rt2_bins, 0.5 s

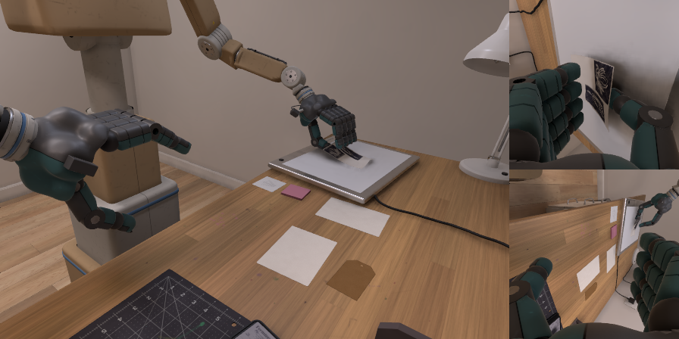R 436 -207 167, 7 81 -58, 6 58 81, 128, tips 0 -79 181, 43 75 184, 14 75 184, -14 75 184, -43 75 184. L 512 469 64, 73 -8 -68, -68 9 -73, 32, tips 0 28 181, 43 -30 184, 14 -30 184, -14 -30 184, -43 -30 184. Camera 860 -484 405, -53 74 -41, 81 59 3

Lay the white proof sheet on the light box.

0 128 128 128 128 128 128 44 128 128 128 128 128 128 128 128 128 128 128 128 128 128 128 84 136 144 128 128 128 164 128 134 127 128 128 128 128 128 128 128 128 128 128 128 128
